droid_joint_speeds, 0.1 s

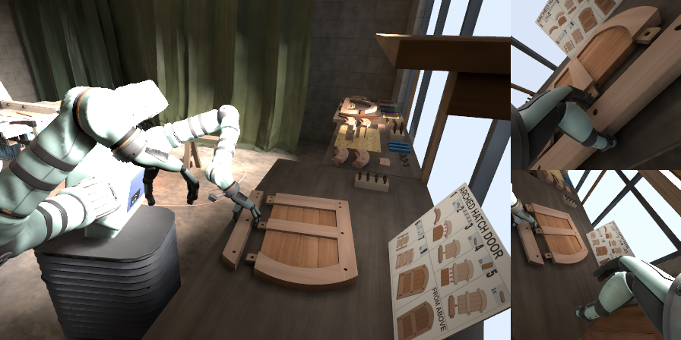R joints 127 115 -61 106 154 -116 51, 401 -386 346, 0 0 -100, 96 29 0, 59, tips 12 3 104, 18 75 105, 3 75 105. L joints 123 43 -103 119 81 -78 129, 504 8 20, 0 0 -100, -99 13 0, 59, tips 13 -3 105, 18 -75 105, 3 -75 105. Torso joints 130. Base. Camera 597 -861 641, -6 90 -43, 100 8 1

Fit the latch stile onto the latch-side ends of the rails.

[0.00, 0.00, 0.00, -0.01, 0.00, 0.00, -0.01, 0.28, 0.000, 0.000, 0.000, 0.000, 0.000, 0.000, 0.000, 0.000, 0.000, 0.02, -0.04, -0.07, 0.24, -0.45, -0.28, 0.56, 0.27, 0.000, 0.000, 0.000, 0.000, 0.000, 0.000, 0.000, 0.000, 0.000, -0.001, 0.000, 0.000, 0.00]
